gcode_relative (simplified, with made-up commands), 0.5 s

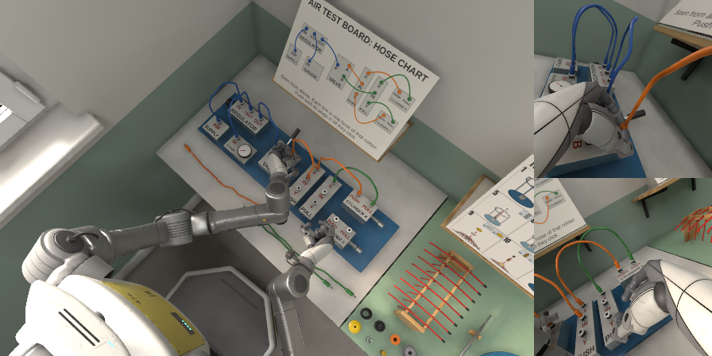R 554 -126 838, 57 64 -51, 72 -69 -5, 10, tips 17 32 122, 18 70 124, 7 47 80, -11 43 71. L 724 81 802, 79 -15 -60, -15 -99 5, 0, tips 18 -40 121, 20 -62 123, 7 -47 71, -11 -45 63. Base. Camera 329 -218 2036, 20 24 -95, 61 -79 -7

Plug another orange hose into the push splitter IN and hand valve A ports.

T1 G91 G1 X0.3 Y0.0 Z-0.2 A0.0 B0.0 C0.0 S11.8
T1 M100 (thumb) 0.0 -1.6 0.0
T2 G91 G1 X0.2 Y0.0 Z5.0 A0.0 B-0.3 C-0.1 S0.0
T2 M100 (thumb) -1.3 6.7 3.7
T2 M100 (index) -1.9 -6.1 4.8
T2 M100 (middle) 0.0 -1.0 -1.9
T2 M100 (ring) 0.0 -1.1 -2.0
